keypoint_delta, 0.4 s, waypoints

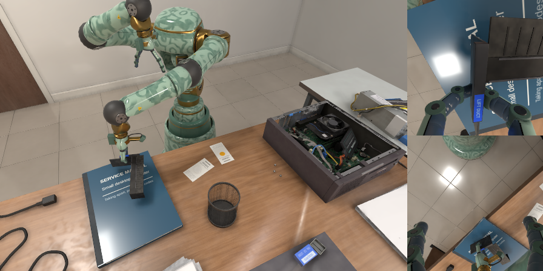R -173 328 668, 0 100 1, 94 0 -34, 83, tips 0 -50 96, 0 49 97. L -243 533 455, -7 99 -10, 14 -9 -99, 0, tips 0 5 96, 0 -3 96. Camera 589, 0 69 73, 100 0 0

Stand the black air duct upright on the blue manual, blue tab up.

R500500500 L498509500506500500507500500t500485491i500520487
